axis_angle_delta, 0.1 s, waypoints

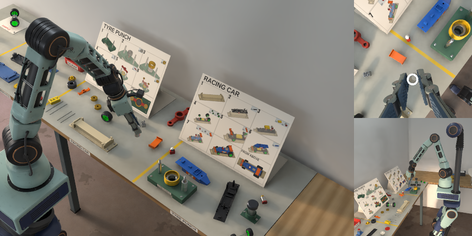R 459 -84 175, 27 -20 -94, -66 -75 -3, 21. Base. Camera -517 -988 1414, 60 44 -67, 60 -80 2

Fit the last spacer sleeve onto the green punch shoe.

position: -0.6 -2.9 -0.1; rotation: -0.09 0.02 -1.00 4.7; gripper: 1.3
base: 0.0 0.0 0.0
